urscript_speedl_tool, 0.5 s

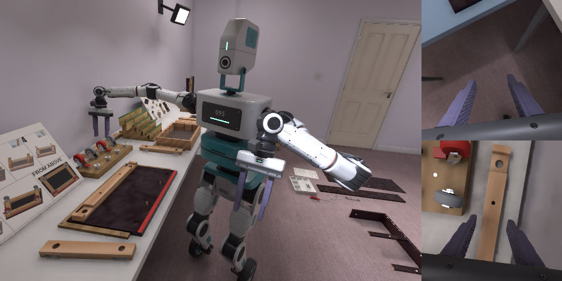R -638 495 1165, -3 98 -18, -99 0 14, 58. L 135 409 466, -15 94 -30, -89 0 45, 60. Base. Camera 569, 2 39 92, 100 -6 0

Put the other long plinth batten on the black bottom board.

speedl(in_tool([-0.009, -0.003, 0.048, -0.01, -0.02, 0.02]), a=5) # right
rq_move(139) # right
speedl(in_tool([0.000, 0.000, 0.000, 0.00, 0.00, 0.00]), a=5) # left
rq_move(136) # left
set_base([0.000, 0.000, 0.000])
